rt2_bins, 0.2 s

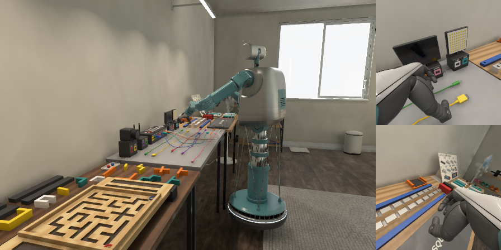R 541 -235 188, 33 27 -91, 64 -77 0, 9, tips 18 30 106, 18 64 108, 6 43 74. L 578 222 77, 16 -46 -87, -94 -34 0, 33, tips 16 -13 113, 16 -78 110, 6 -44 74. Base. Camera -670 1859 436, 59 -79 -18, -80 -59 0

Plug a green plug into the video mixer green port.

0 128 128 128 128 128 128 231 128 128 128 128 128 128 128 128 128 141 132 112 128 128 128 202 129 122 127 129 134 128 128 128 128 128 128 128
